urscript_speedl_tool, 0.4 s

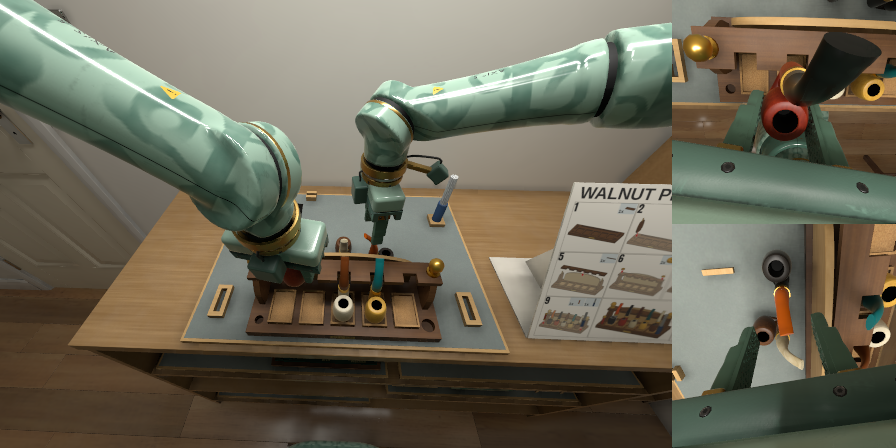R 73 354 321, 0 100 0, 12 0 -99, 50. L -65 323 202, 5 98 18, 97 -1 -22, 39. Base. Camera 506, 0 73 68, 100 0 0

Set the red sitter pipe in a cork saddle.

speedl(in_tool([0.000, 0.000, 0.000, 0.00, 0.00, 0.00]), a=5) # right
rq_move(139) # right
speedl(in_tool([-0.048, 0.053, 0.114, 0.07, -0.01, -0.41]), a=5) # left
rq_move(188) # left
set_base([0.000, 0.000, 0.000])
